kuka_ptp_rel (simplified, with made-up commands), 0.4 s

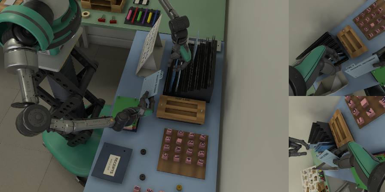R joints 44 58 -79 94 -28 25 -153, 442 -82 135, -10 99 3, 69 9 -72, 0, tips 15 39 124, 24 54 125, 6 54 125, -10 42 56, -22 41 51. L joints 88 20 -93 73 82 -81 58, 522 38 217, -50 -4 -87, -86 -7 50, 15, tips 15 -32 124, 24 -62 125, 6 -62 125, -10 -40 65, -22 -39 58. Torso joints 347. Base. Camera 630 -882 1184, -15 59 -79, 97 25 0

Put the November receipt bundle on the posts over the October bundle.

R: PTP_REL {A1 11.66, A2 7.63, A3 -12.91, A4 6.48, A5 -8.67, A6 2.59, A7 22.04}
L: PTP_REL {A1 0.26, A2 9.12, A3 -3.34, A4 13.95, A5 -15.20, A6 8.75, A7 8.62}
L: GRIP(14.8)
SET_torso({t1 1.7})
